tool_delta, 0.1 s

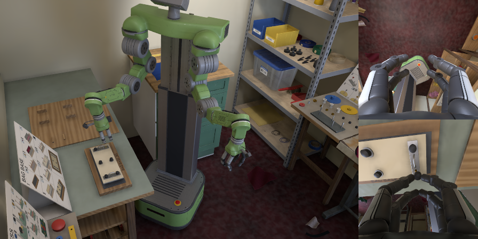R -336 1108 1286, 16 99 6, -37 0 93, 11, tips 19 -14 146, 18 13 146, -18 8 144, -18 -5 144. L 303 1086 1100, 0 100 0, -83 0 -56, 40, tips 18 28 147, 18 -28 146, -18 -28 146, -18 28 146. Base. Camera 2031, 3 60 80, 100 -4 0

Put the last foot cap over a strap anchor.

R494495502499500493489t500508497i500490496m500496499r500504499 L500500500500500500501i500500500m500500500r500500500 B500500500
